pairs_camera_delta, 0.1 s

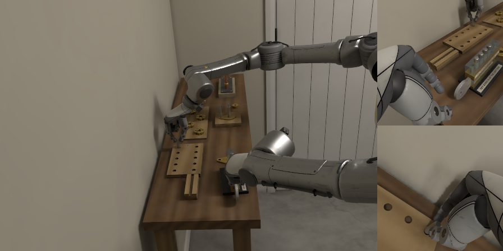R -43 52 1544, 9 88 47, -99 5 11, 0, tips 16 38 134, 18 61 135, 7 47 75, -11 43 67. L 165 156 1126, 28 62 74, 88 14 -45, 12, tips 15 -31 134, 16 -71 136, 7 -47 80, -11 -44 71. Base. Camera 810, -10 -88 -46

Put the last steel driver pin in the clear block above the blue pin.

R: position x=+0 y=-25 z=-17 rotation rx=+0.0 ry=+0.0 rz=+0.0 thumb thumb_x=+1 thumb_y=+11 thumb_z=-3 index index_x=+2 index_y=-10 index_z=-4 middle middle_x=+0 middle_y=+0 middle_z=-3 ring ring_x=+0 ring_y=+1 ring_z=-3 | L: position x=+0 y=+0 z=+0 grip=-1 thumb thumb_x=+0 thumb_y=+0 thumb_z=+0 index index_x=-1 index_y=+1 index_z=-1 middle middle_x=+0 middle_y=+0 middle_z=+0 ring ring_x=+0 ring_y=+0 ring_z=+0 | base forward=+0 left=+0 turn_left=+0.0
